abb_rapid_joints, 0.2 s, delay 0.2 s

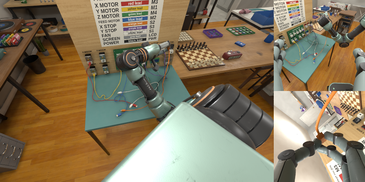R joints 14 15 126 -76 -106 -100, 391 -507 433, -5 -99 -12, 62 6 -78, 0, tips 0 -5 142, 12 16 149, -12 2 141. L joints -15 146 116 45 66 147, 433 131 553, 0 -96 -29, -100 0 0, 126, tips 0 75 145, 12 -74 147, -12 -74 147. Torso joints 791. Base. Camera 109 -49 746, 45 -43 -78, -68 -73 0
T_ROB_R: MoveAbsJ [13.7,14.5,126.1,-75.6,-105.9,-100.1], vmax, fine, tool0;
T_ROB_R: g_MoveTo 0.0;
T_ROB_R: Set_thumb [0.0,-4.5,142.2];
T_ROB_R: Set_index [11.5,16.0,148.6];
T_ROB_R: Set_middle [-11.5,1.5,141.0];
T_ROB_L: MoveAbsJ [-15.0,146.2,116.4,44.5,66.0,147.5], vmax, fine, tool0;
T_ROB_L: g_MoveTo 126.1;
T_ROB_L: Set_thumb [0.0,75.1,145.5];
T_ROB_L: Set_index [11.5,-74.1,146.5];
T_ROB_L: Set_middle [-11.5,-74.1,146.5];
Set_torso [791.0];
Set_base [0.0,0.0,0.0];

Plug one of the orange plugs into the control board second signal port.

T_ROB_R: MoveAbsJ [13.6,14.5,126.2,-75.8,-105.9,-100.2], vmax, fine, tool0;
T_ROB_R: Set_thumb [0.0,16.0,129.2];
T_ROB_R: Set_index [11.5,-17.0,131.1];
T_ROB_R: Set_middle [-11.5,-2.5,138.7];
T_ROB_L: MoveAbsJ [-14.8,146.0,116.6,44.3,65.8,147.6], vmax, fine, tool0;
Set_base [0.1,0.1,0.0];
